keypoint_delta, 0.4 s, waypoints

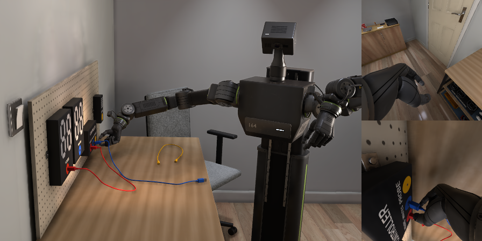R -347 553 1798, -56 4 -83, 5 100 1, 10, tips 13 24 104, 13 56 106, 6 37 62, -8 34 55, -18 33 50. L 398 373 1231, -47 84 29, 12 -26 96, 13, tips 12 -21 104, 13 -57 105, 6 -36 62, -8 -34 55, -18 -32 50. Base. Camera 654, 1 24 97, 100 -3 0

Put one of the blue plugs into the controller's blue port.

R488500497500504501500495501t500500500i500496499m500500500l500500500 L499500500501499504500501495t500500501i500500500r500499500l500500499 B500500500
